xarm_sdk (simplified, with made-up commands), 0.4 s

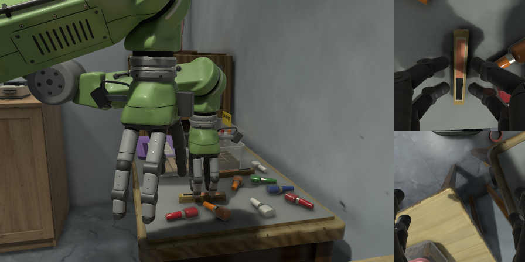R 388 11 160, 0 0 -100, 0 100 0, 126, tips 18 -74 147, 18 74 147, -18 74 147, -18 -74 147. L 402 280 40, 0 0 -100, 36 -93 0, 24, tips 18 20 147, 18 -20 147, -18 -20 147, -18 20 146. Base. Camera 533 -370 337, -21 95 -23, 97 22 1
right.set_servo_cartesian([388.5, 10.6, 159.6, -180.0, -0.1, 180.0])
right.set_gripper_position(850)
right.move_thumb(18.4, -73.8, 146.7)
right.move_index(18.4, 73.6, 146.7)
right.move_middle(-18.4, 73.6, 146.7)
right.move_ring(-18.4, -73.6, 146.7)
left.set_servo_cartesian([402.1, 279.9, 39.6, -180.0, -0.3, 21.3])
left.set_gripper_position(163)
left.move_thumb(18.4, 20.0, 146.9)
left.move_index(18.4, -20.1, 146.9)
left.move_middle(-18.4, -20.0, 146.8)
left.move_ring(-18.4, 19.9, 146.4)
base.move(0.0, 0.0, 0.0)

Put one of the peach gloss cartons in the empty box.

right.set_servo_cartesian([388.6, 10.7, 159.4, -180.0, -0.1, 180.0])
left.set_servo_cartesian([401.7, 279.7, 29.6, -180.0, -0.3, 21.3])
left.set_gripper_position(164)
left.move_thumb(18.4, 19.5, 146.9)
left.move_index(18.4, -19.6, 146.9)
left.move_middle(-18.4, -19.6, 146.7)
left.move_ring(-18.4, 19.4, 146.4)
base.move(0.1, 0.0, 0.0)
